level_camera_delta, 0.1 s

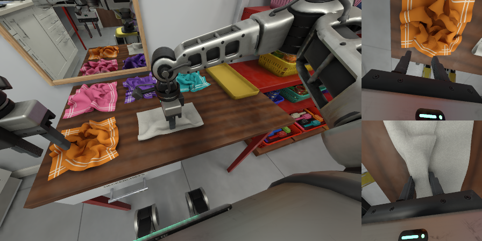R -37 341 280, 0 100 0, -32 0 95, 35. L -315 266 136, 0 100 0, 95 0 32, 50. Base. Head -17 50. Camera 1099, 0 77 64, 100 0 0

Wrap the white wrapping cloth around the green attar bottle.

R500500500500500500517 B500500500
